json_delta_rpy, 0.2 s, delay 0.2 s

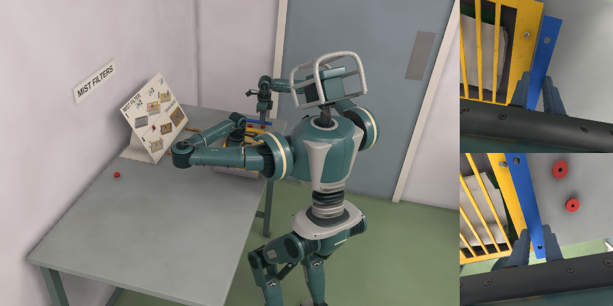R 552 -83 88, 0 -1 -100, 71 -71 1, 21. L 311 207 81, -1 1 -100, -71 70 1, 21. Base. Camera -978 972 1171, 71 -41 -57, -48 -88 2

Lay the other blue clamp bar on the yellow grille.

{"right": {"position": {"x": -1.8, "y": 3.4, "z": -0.6}, "grip": 0.11}, "left": {"position": {"x": 3.1, "y": -2.5, "z": -1.2}, "grip": 0.11}}
